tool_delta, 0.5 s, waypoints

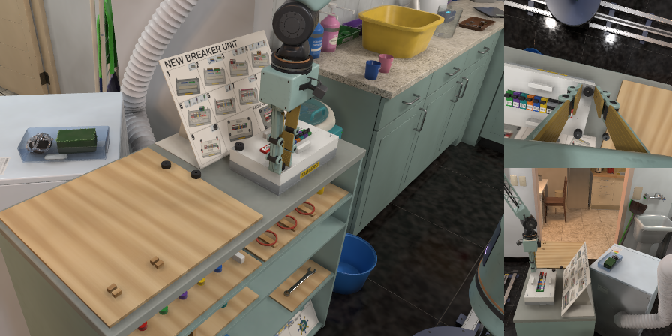R 104 582 923, 0 100 0, -59 0 -81, 33. Base. Camera 1511, 3 55 83, 100 -6 0

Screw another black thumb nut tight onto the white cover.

R500500500500500488480 B500500500
